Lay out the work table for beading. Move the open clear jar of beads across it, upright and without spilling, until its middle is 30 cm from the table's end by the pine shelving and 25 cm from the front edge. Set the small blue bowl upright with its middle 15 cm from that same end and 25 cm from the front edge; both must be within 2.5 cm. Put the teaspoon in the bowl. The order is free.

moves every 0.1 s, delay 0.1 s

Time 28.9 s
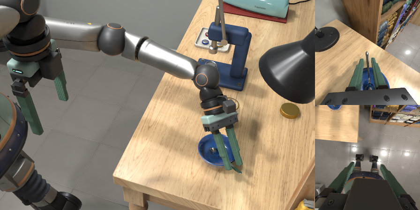C546 R451622360501600501467501406080e409576304 L550687377532571437410500455022e469642450

L495488511
L492481518
L488476524
L484474530
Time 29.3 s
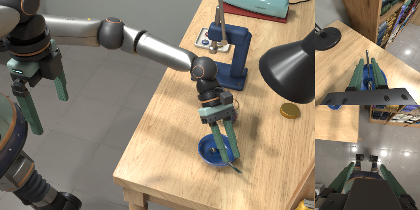C546 R451622360501600501467501406080e409576304 L547682381532571437411500455022e468640457

L482474533
L482476533
L484478530
L488484522
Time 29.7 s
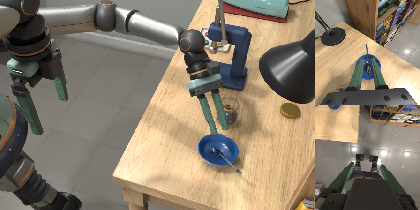C546 R451622360501600501467501406080e409576304 L540671395532571437411501455022e462636473

L492491514
L497496506
hold
L500500500
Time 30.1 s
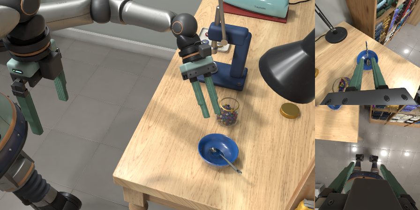C546 R451622360501600501467501406080e409576304 L536666402532571437411500455022e459634480

hold
hold
hold
hold
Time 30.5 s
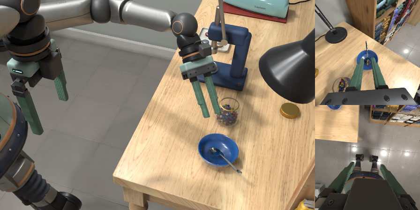C546 R451622360501600501467501406080e409576304 L536666402532571437410500455022e459634480

hold
hold
hold
hold
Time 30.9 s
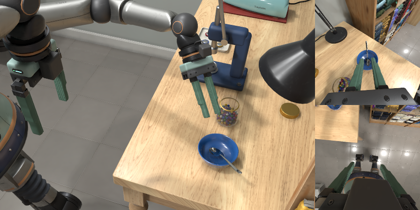C546 R451622360501600501467501406080e409576304 L536666402532571437410500455022e459634480

done
